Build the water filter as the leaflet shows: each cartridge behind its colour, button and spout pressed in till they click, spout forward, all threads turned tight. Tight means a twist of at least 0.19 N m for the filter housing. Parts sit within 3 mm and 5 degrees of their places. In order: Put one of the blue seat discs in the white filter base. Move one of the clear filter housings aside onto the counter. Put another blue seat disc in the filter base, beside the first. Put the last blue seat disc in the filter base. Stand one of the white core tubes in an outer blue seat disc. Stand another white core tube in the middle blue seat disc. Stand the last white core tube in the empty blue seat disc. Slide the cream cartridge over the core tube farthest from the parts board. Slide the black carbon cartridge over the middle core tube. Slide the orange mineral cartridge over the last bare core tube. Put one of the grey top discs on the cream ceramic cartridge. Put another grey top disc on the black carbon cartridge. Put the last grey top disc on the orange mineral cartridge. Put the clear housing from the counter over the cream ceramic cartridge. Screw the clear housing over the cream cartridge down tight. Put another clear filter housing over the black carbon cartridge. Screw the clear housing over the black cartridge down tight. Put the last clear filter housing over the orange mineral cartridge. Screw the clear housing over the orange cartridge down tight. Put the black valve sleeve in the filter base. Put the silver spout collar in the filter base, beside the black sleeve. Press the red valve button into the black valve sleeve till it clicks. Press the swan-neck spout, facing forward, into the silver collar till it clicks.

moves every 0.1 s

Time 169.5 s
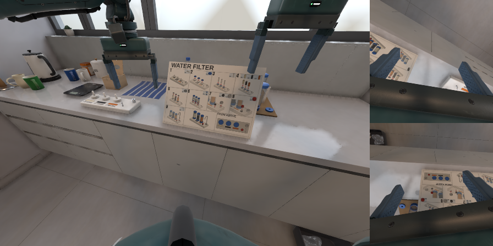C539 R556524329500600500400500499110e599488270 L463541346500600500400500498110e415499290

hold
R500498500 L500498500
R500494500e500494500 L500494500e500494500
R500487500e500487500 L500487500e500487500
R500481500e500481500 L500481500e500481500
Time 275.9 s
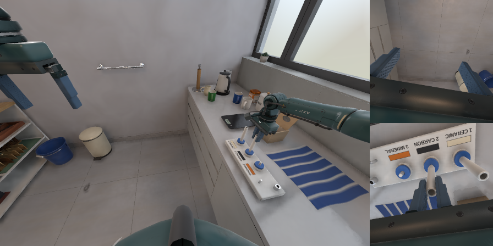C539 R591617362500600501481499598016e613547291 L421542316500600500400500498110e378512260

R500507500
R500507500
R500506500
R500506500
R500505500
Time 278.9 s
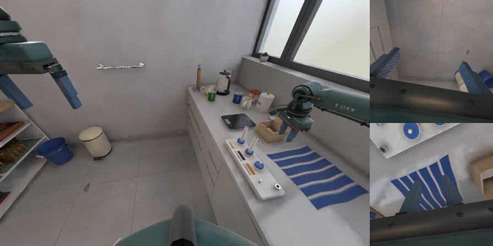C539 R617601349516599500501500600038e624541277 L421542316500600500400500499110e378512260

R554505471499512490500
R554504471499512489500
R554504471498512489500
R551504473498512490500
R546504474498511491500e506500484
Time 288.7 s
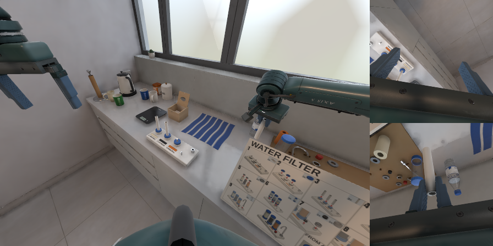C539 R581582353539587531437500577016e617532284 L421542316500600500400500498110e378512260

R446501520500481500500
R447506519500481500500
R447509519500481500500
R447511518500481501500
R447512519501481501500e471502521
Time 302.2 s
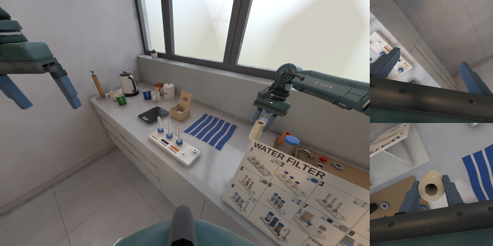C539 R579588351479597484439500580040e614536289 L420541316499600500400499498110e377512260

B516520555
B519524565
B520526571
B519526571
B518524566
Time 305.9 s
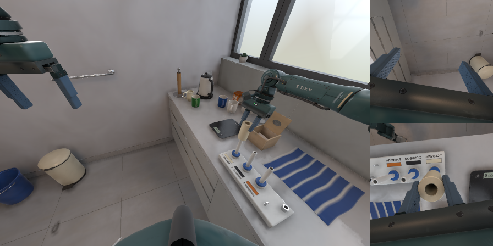C539 R570593358478597488452500588040e609539294 L421542316500600500400500498110e378512260

hold
R501499499
hold
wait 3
R500501500
hold
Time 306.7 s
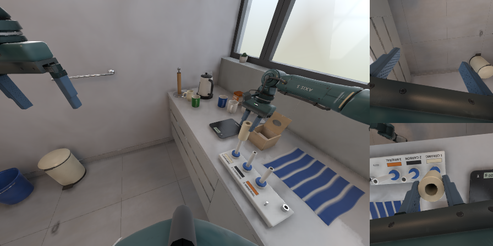C539 R571593358478597488452500588040e609539294 L421542316500600500400500498110e378512260

R500502500500500501500
R500503501
R500505501
R500505501
R500505500
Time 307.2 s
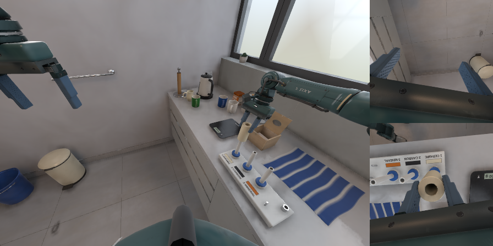C539 R571595358477596488452500588040e609540294 L421542316500600500400500498110e378512260

R500505500
R500506500
R500505500
R500504500
R500504500
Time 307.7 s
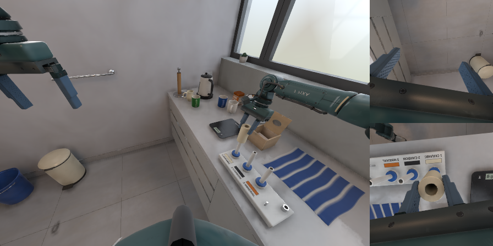C539 R571598358477596488452500588040e609541294 L421542316500600500400500498110e378512260

R500503500
hold
R500500500
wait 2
R500503500
R500508500
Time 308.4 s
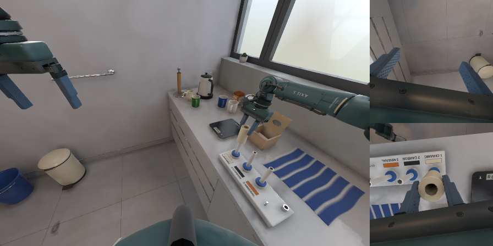C539 R571600358477596488452500588040e609541294 L421542316500600500400500498110e378512260

R500516500
R500523500
R500530500
R500533500
R500532500
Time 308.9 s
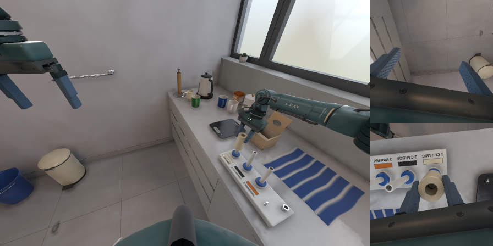C539 R570614358477596487452500588040e608547295 L421542316500600500400500498110e378512260

R500529500
R500522500
R500516500
R500509500
R500504500
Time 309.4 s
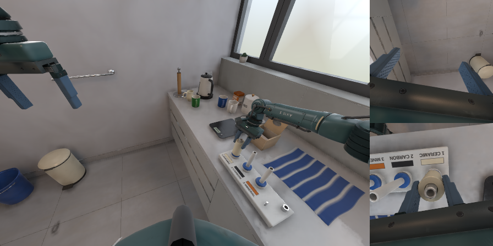C539 R570623358477596488452500588040e606552296 L421542316500600500400500498110e378512260

hold
hold
R500501500500500500515
hold
hold
hold
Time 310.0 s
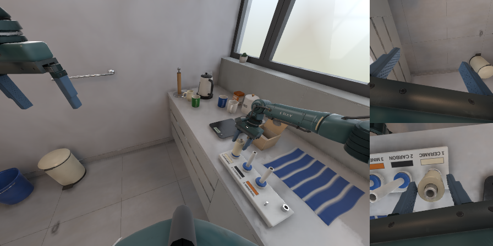C539 R570623358477596488452500588055e607552296 L421542316500600500400500498110e378512260

R500497499
R501491499
R504481499501501499500e506488497
R508470498501501498500e509483494
R517467494502502496507e515480488
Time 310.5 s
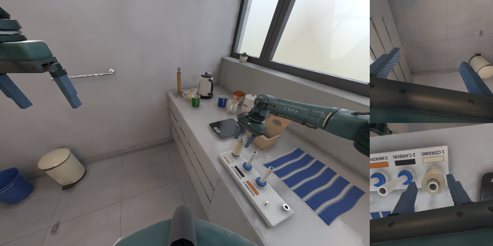C539 R572615358478597489453499588055e609547294 L421541316500600500400500499110e378512260

R529470490503503494500
R537480486504504491500
R540492485504505490500
R535501488504504491500
R525503492503503494500
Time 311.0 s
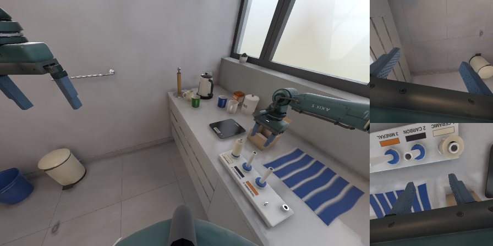C539 R589608352492600497459499591062e619542283 L421542316500600500400500498110e378512260

R513503495
hold
R501501499
R500500500500500499500
hold
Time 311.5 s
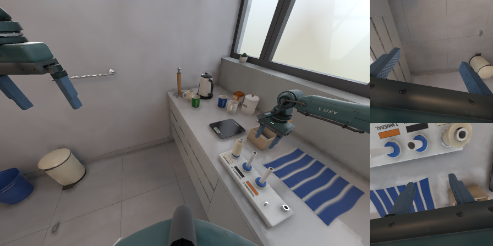C539 R593608350494600498460499592062e621542281 L421542316500600500400500498110e378512260

hold
B496499497
B485496489
B469491478
B455488468
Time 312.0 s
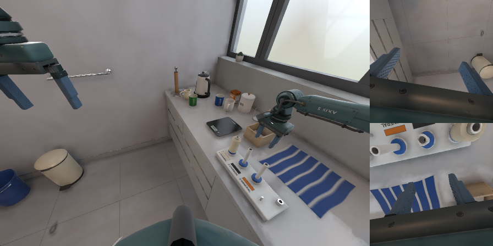C540 R593609350495600498460500592062e622542280 L421543316500600500400500499110e379512259

B446486462
B444485461
B449486464
B459489471
B474493480
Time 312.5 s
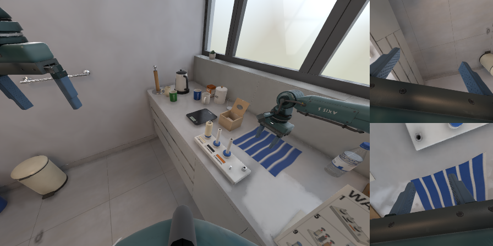C539 R593608351495600499460499592062e621542282 L420542316499600500400499498110e378512261

B489496490
B497497490
B496493480
B490487463
B485481449
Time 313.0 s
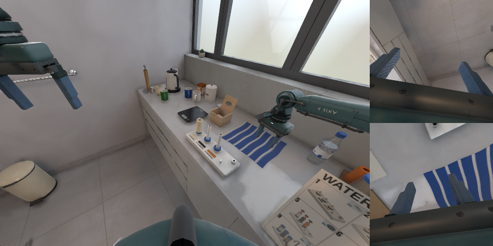C540 R593608350495600498460500592062e622542281 L421542316500600500400500498110e379512260

B480477437
B478474430
B477473426
B476473424
B477474426
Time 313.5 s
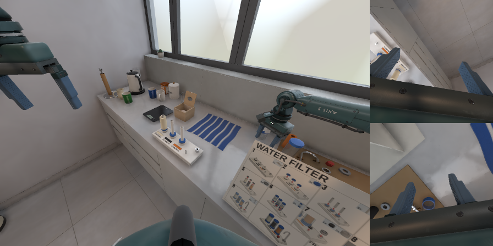C539 R593609350495600498460499592062e621542281 L421542316500600500400500499110e378512260

B479475431
B482478439
B485482450
B489487463
B494492478
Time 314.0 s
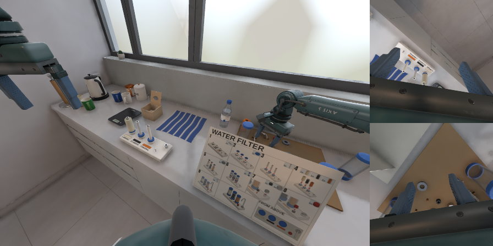C539 R593609350494600499460499592062e621542281 L420542316499600500400499498110e378512260

hold
hold
hold
hold
hold
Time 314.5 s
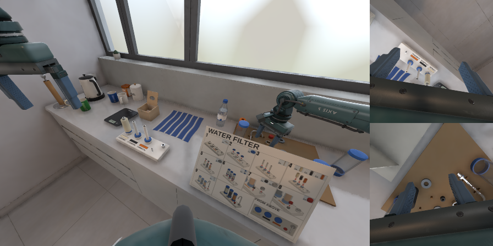C539 R593608350495600498460499592062e621542281 L421542316500600500400500498110e378512260

hold
hold
R504501498500500499500
R510503496501501498500
R520505493502503495500
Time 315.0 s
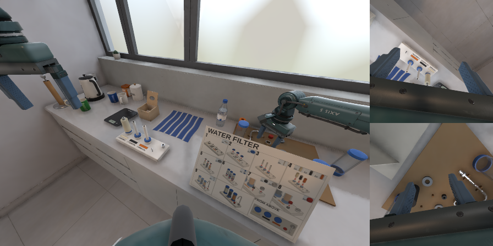C539 R595609349497600499461499592062e622542280 L421542316500600500400500498110e378512260

R528507490502504493500
R537510486503504490500
R544512483504505489500
R546514482504505488500
R544514484504505489500
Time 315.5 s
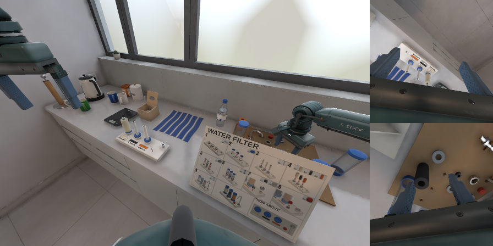C539 R616615342516599505469500595062e628544270 L421542316500600500400500498110e378512260

R536514487503504490500
R527513489502503493500
R516511494501502496500
R509509497501501498500
hold
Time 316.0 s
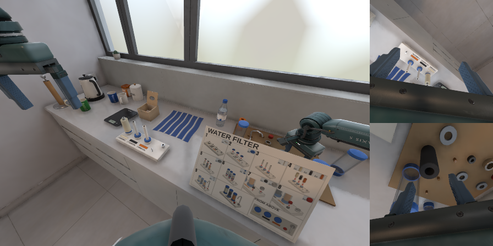C539 R626621338524597507473500596062e631545264 L421542316500600500400500498110e378512260

R501502499500500499500
hold
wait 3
R499500501
hold
hold
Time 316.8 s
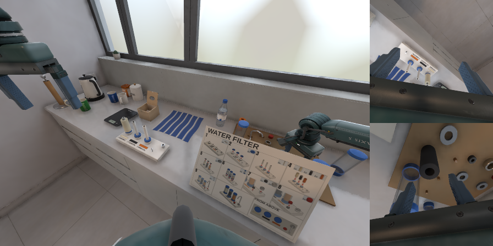C539 R626621338525597507473500596062e630545264 L421542316500600500400500498110e378512260

hold
R501504500
R501509500
R501518500
R501524500
R502526499e497504507
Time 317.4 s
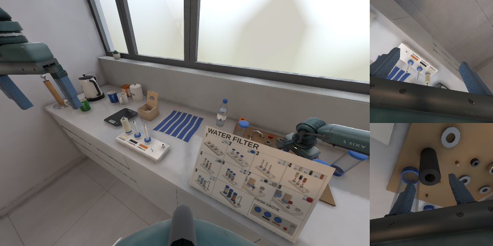C539 R627628338525597507473500596062e630547266 L421542316500600500400500498110e378512260

R501522499
R500515500
R500509500
hold
hold
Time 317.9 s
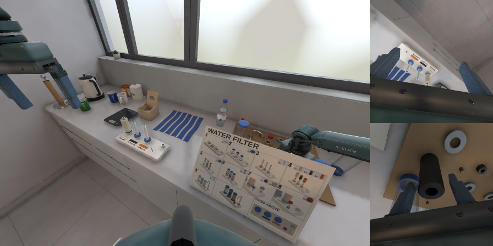C539 R627635338525597507473500596062e629548268 L421542316500600500400500498110e378512260

hold
R500500500500500500468
R500500500
hold
hold
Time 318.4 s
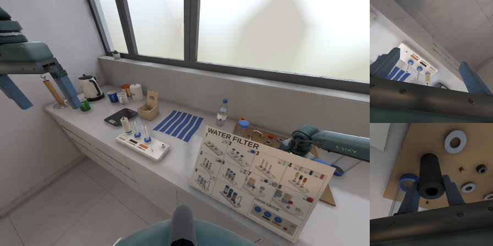C539 R627635338525597507473500596042e629548268 L421542316500600500400500498110e378512260

hold
hold
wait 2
R499494500
R498487501
R494475503500498500500
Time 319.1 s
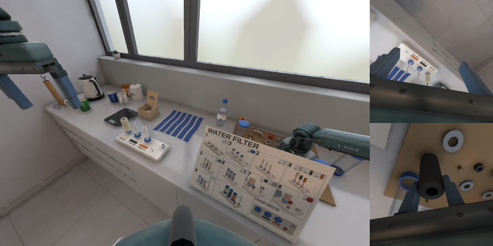C539 R627632338525597507473500596041e629548268 L421542316500600500400500498110e378512260

R490465504500496500500
R485455506500494500500
R481451508500493501500
R477452509500491500500
R474458510499490500500
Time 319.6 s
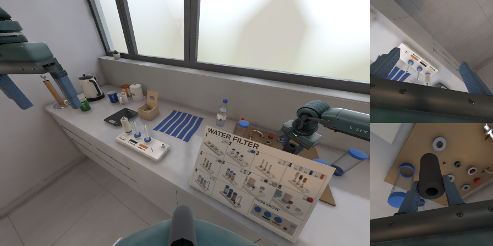C539 R619610341524597510463499593041e630543266 L421542316500600500400500498110e378512260

R472469511499489500500e494488512
R473481511500490500500
R479492509500492500500
R485499506500494500500
R493501503
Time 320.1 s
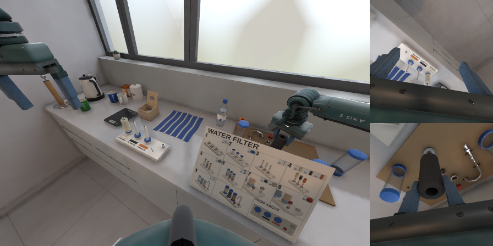C539 R606602346522597513448500585041e627539271 L421542316500600500400500498110e378512260

R497500501
hold
hold
B501501501
B505504509
B512510523
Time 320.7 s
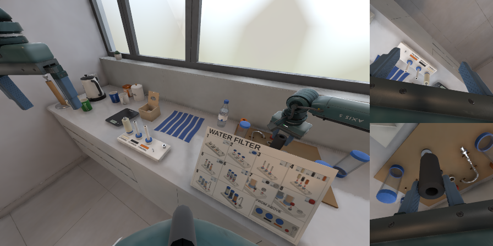C539 R606602346522597514448500585041e627540270 L420542316499600500400499498110e378512261

B520518540
B527525555
B532530565
B535533571
B536534572
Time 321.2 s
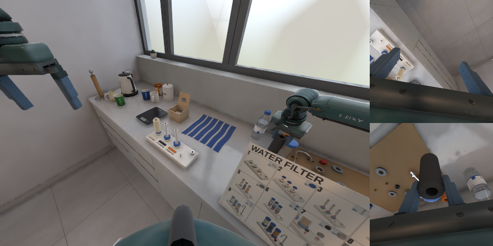C539 R606602346522597513448500585041e630539266 L421542316500600500400500498110e381512261

B534532568
B530528561
B524522549
B517515535
B509508518
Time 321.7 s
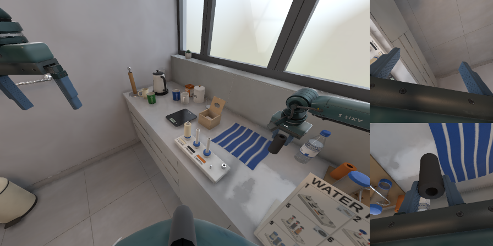C540 R606601346522597513448500585041e628539270 L421542316500600500400500499110e379512260

hold
hold
hold
hold
hold
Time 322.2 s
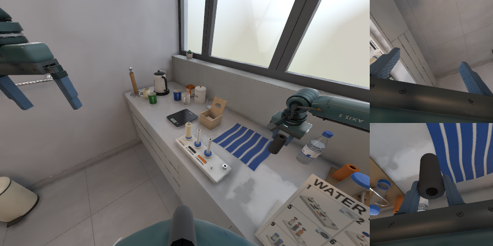C539 R606602346522597514448500585041e627540271 L421542316500600500400500498110e378512260

hold
hold
hold
hold
R495499502500498500500
R490498504500496500500
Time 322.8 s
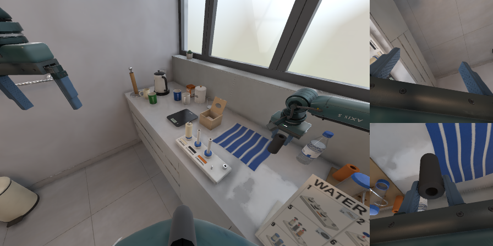C539 R605601346522597514447500585041e627539272 L421542316500600500400500498110e378512260

R480496508500492500500
R470494511500489500500
R460492515500485500500
R455491517500483500500
R452490518500482500500
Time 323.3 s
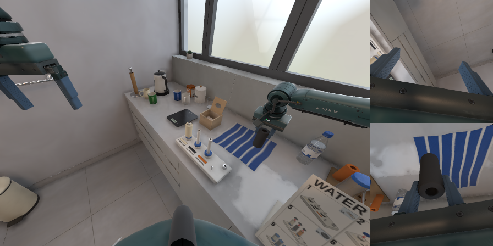C539 R587598353518597519428500569041e621538281 L421542316500600500400500498110e378512260

R452490518500481500500
R451491519500481500500e476491525
R451491519501481500500e474492525
R451490519501481500500
R451490518500481500500
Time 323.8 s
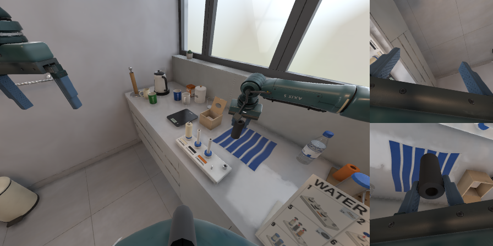C539 R561593363511596524409501541041e608535294 L421542316500600500400500499110e378512260

R452491518500482500500
R452492518500482500500
R451493518501481500500
R451495517501481500500
R452499517500482501500
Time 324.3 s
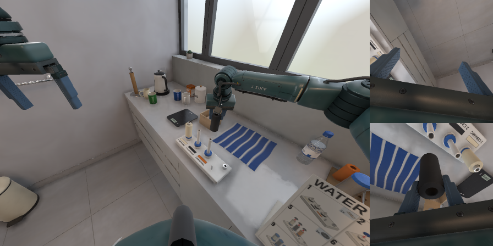C539 R536589372503596526400501508041e591534305 L421542316500600500400500498110e378512260

R455503517500483501500
R462506514501486500500
R471508510501489500500
R482508506501493500500
R492507503500496500500
